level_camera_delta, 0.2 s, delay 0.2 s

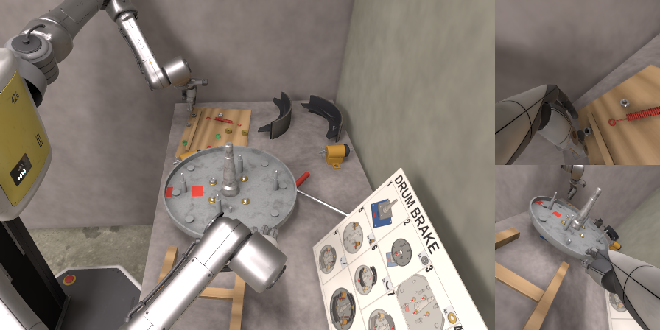R 20 724 468, 0 100 1, 13 -1 99, 40, tips 31 105 101, 29 155 105, 5 167 109, -19 156 105. L -206 753 1214, 0 100 0, -2 0 -100, 13, tips 16 -30 123, 18 -72 124, 7 -47 80, -11 -43 71. Base. Camera 804, 0 65 76, 100 0 0

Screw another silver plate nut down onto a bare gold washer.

R500500500500500500499t500500500i500500500m500502497r500500501 L500529500500500500501t500500500i500500500m500500500r500500500
